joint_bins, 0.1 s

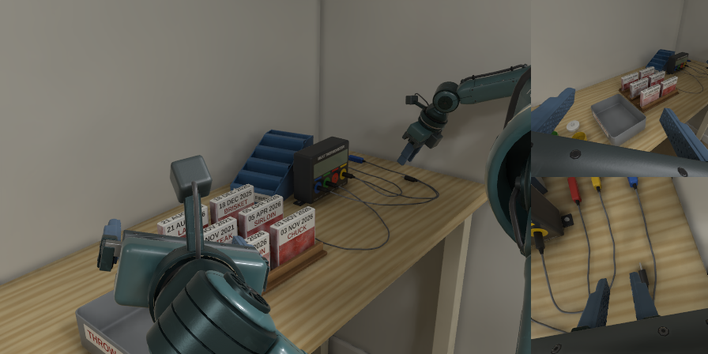R joints 48 82 -66 87 74 -45 -157, 483 -548 79, 46 -9 -88, -21 -98 -1, 27. L joints -11 49 60 104 116 -86 120, 365 467 358, 73 -65 -22, -68 -67 -28, 110. Torso joints 478. Base. Camera 35 808 620, 51 -77 -39, -84 -54 -3

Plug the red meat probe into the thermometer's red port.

123 128 126 123 132 136 124 63 128 128 128 128 128 128 128 255 128 128 128 128
